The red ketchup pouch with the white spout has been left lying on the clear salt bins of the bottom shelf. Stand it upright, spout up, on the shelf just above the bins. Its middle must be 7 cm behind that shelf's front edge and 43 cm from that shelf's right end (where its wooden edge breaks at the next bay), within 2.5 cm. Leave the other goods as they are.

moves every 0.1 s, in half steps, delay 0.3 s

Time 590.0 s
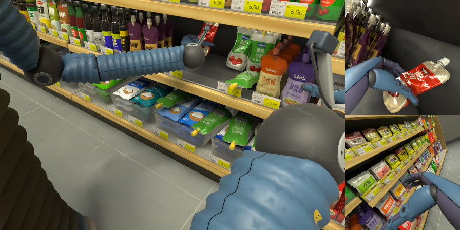C535 R575551336532526591594500467116t515473639i523611642m506611642r489611637e452567210 L534592517561523576577507436044t514502643i522441641m506446642r490439638e405574423

L513504519
L512504517
L511504514
L511498514
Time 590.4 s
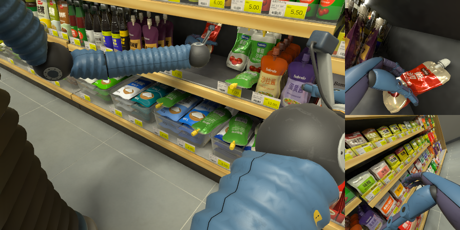C535 R575551336532526591594500467116t515473639i523611642m506611642r489611637e452567210 L538593523560522577578507437044t514502643i522441641m506446642r490439638e411572426

L509500513
L509500513
L510498511
L508496510
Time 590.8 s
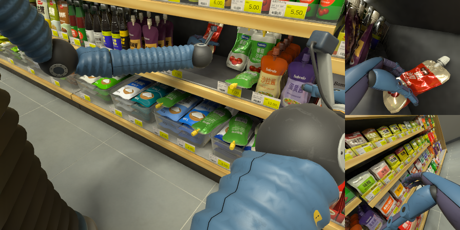C535 R575551336532526591594500467116t515473639i523611642m506611642r489611637e452567210 L540595526560522577578507437044t514502643i522441641m506446642r490439638e415570427

L507496510
L507496510
L507496510
L504496506
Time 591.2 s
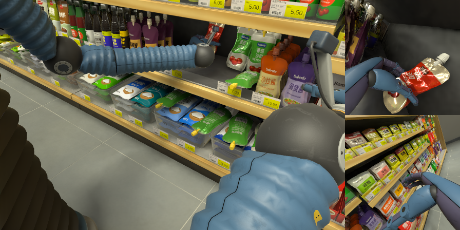C535 R575551336532526591594500467116t515473639i523611642m506611642r489611637e452567210 L542596528560522577578507437044t514502643i522441641m506446642r490438638e418569428

hold
hold
hold
hold
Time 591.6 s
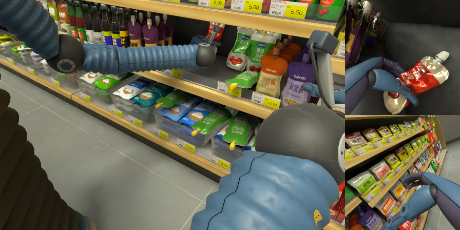C535 R575551336532526591594500467116t515473639i523611642m506611642r489611637e452567210 L543596530560522577578507437043t514502643i522442641m506446642r490438638e419568429

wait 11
L500494500
L502498501497500501500
L502500501497500503500
hold
L498498499499500502500
hold
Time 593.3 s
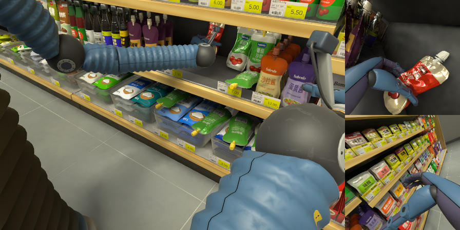C535 R575551336532526591594500467116t515473639i523611642m506611642r489611637e452567210 L543597530560523577577507437043t514502643i522442641m506446642r490438638e420568429

hold
L500494500
hold
hold
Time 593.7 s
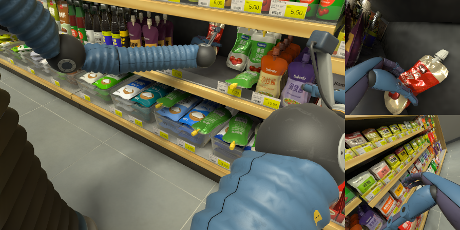C535 R575551336532526591594500467116t515473639i523611642m506611642r489611637e452567210 L543598530560524577577508437043t514502643i522442641m506446642r490438638e420568428

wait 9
L498496499
L498498499
hold
L501498498
hold
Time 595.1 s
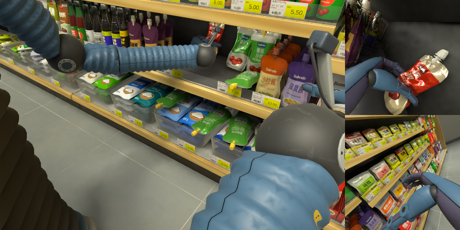C535 R575551336532526591594500467116t515473639i523611642m506611642r489611637e452567210 L543598530560524577577508437043t514502643i522442641m506446642r490438638e420568428

hold
L498496499
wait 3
Lt500502501i500495501m500497500r500497499
Li499494502r501496500
